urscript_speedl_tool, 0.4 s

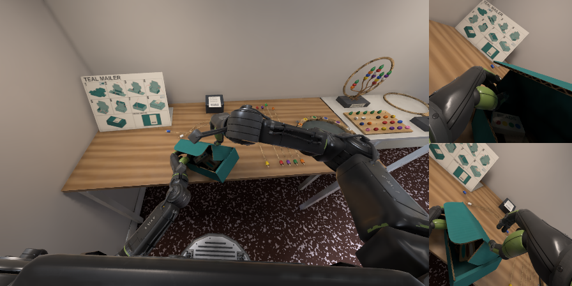R 12 381 343, -4 99 17, -26 -17 95, 33, tips 26 29 123, 24 77 125, 6 77 125, -10 41 66, -21 40 60. L -116 531 393, 47 31 83, 86 5 -51, 0, tips 24 -44 122, 27 -58 126, 5 -46 122, -10 -43 56, -22 -42 51. Base. Head 2 50. Camera 1417, 0 77 64, 100 0 0

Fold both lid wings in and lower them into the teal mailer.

speedl(in_tool([-0.066, -0.094, -0.042, 0.00, 0.00, 0.00]), a=5) # right
rq_move(138) # right
set_thumb([-0.029, -0.035, 0.005]) # right
set_index([0.000, 0.000, 0.000]) # right
set_middle([0.000, 0.000, 0.000]) # right
set_ring([0.000, 0.000, 0.000]) # right
set_little([0.000, 0.000, 0.000]) # right
speedl(in_tool([0.001, 0.027, -0.002, 0.09, 0.02, 0.29]), a=5) # left
rq_move(255) # left
set_thumb([-0.005, 0.000, 0.000]) # left
set_index([0.003, -0.009, 0.005]) # left
set_middle([0.000, -0.011, 0.009]) # left
set_ring([0.000, 0.000, 0.000]) # left
set_little([0.000, 0.000, 0.000]) # left
set_base([0.000, 0.000, 0.000])
set_head([0.00, 0.00])
